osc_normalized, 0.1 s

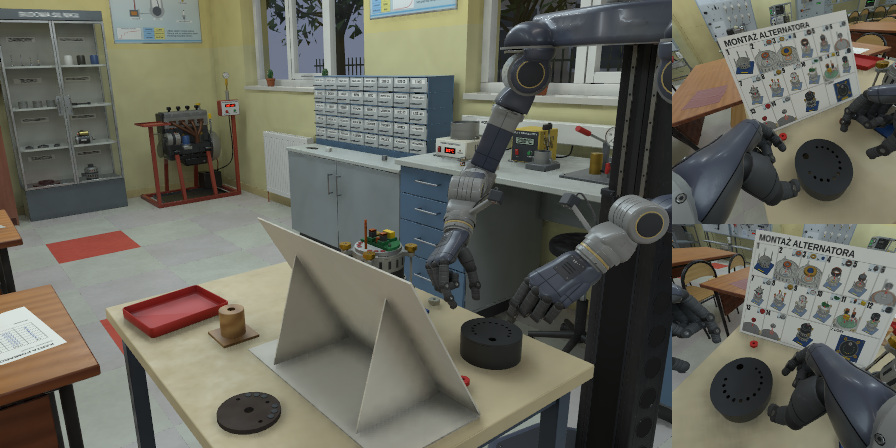R 463 58 910, -7 46 -88, 99 15 0, 30, tips 15 15 124, 15 78 126, 7 43 74, -10 40 66, -21 40 60. L 442 203 933, 6 -45 -89, -100 -9 -2, 30, tips 15 -16 125, 15 -78 125, 6 -44 74, -10 -40 66, -21 -39 59. Base. Camera 1110 864 1360, -41 -87 -28, -90 43 -3

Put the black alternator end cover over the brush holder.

[0.000, 0.001, -0.007, 0.000, 0.000, 0.000, 0.38, 0.000, 0.000, 0.000, 0.000, 0.000, 0.000, 0.000, 0.000, 0.000, 0.000, 0.000, 0.000, 0.000, 0.000, 0.000, -0.001, 0.002, -0.059, -0.004, 0.008, 0.014, 0.38, 0.000, 0.000, 0.000, 0.000, 0.000, 0.000, 0.000, 0.000, 0.000, 0.000, 0.000, 0.000, 0.000, 0.000, 0.000, 0.000, 0.000, 0.000]
